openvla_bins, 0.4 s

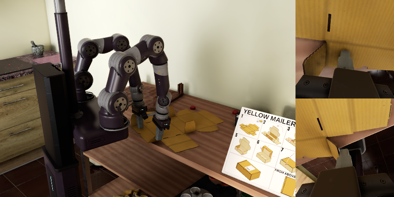R 56 196 1683, -10 88 46, 42 46 -78, 0. L -41 156 1899, 9 96 25, 43 19 -88, 0. Base. Camera 845, -3 -93 -36

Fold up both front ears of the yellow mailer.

116 110 149 139 125 138 0 128 128 128 128 128 128 0 128 128 128
